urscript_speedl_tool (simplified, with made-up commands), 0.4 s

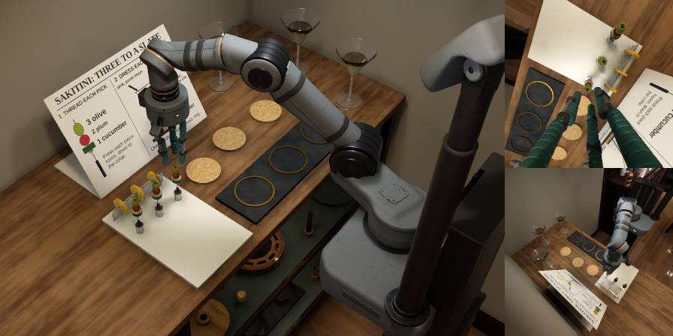R -181 1205 1183, 3 100 -2, -85 1 -52, 32. Camera 1369, 1 73 69, 100 -1 0

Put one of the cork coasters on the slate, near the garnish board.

speedl(in_tool([-0.024, -0.047, 0.052, 0.00, 0.00, 0.00]), a=5)
rq_move(113)
